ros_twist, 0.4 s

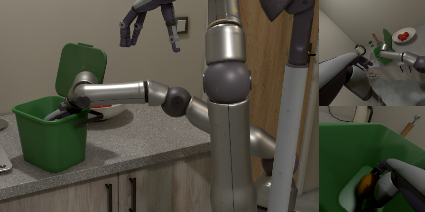R 714 34 51, -7 15 -99, 100 -3 -8, 82, tips 16 0 138, 27 97 138, 5 100 138, -16 95 134. L 295 126 467, 0 0 -100, -100 0 0, 106, tips 17 12 136, 28 -115 137, 6 -116 138, -18 -116 134. Camera -217 1059 685, 44 -83 -34, -88 -47 2

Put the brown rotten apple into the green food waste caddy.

right_twist: {linear: {x: 0.000, y: 0.000, z: -0.001}, angular: {x: 0.00, y: 0.00, z: 0.00}}
right_gripper: {position: 0.085}
right_thumb: {thumb_x: -0.001, thumb_y: -0.024, thumb_z: -0.003}
right_index: {index_x: 0.000, index_y: 0.016, index_z: -0.001}
right_middle: {middle_x: 0.000, middle_y: 0.012, middle_z: 0.001}
right_ring: {ring_x: 0.000, ring_y: 0.009, ring_z: 0.000}
left_twist: {linear: {x: 0.000, y: 0.000, z: 0.000}, angular: {x: 0.00, y: 0.00, z: 0.00}}
left_gripper: {position: 0.106}
left_thumb: {thumb_x: 0.000, thumb_y: 0.000, thumb_z: 0.000}
left_index: {index_x: 0.000, index_y: 0.000, index_z: 0.000}
left_middle: {middle_x: 0.000, middle_y: 0.000, middle_z: 0.000}
left_ring: {ring_x: 0.000, ring_y: 0.000, ring_z: 0.000}
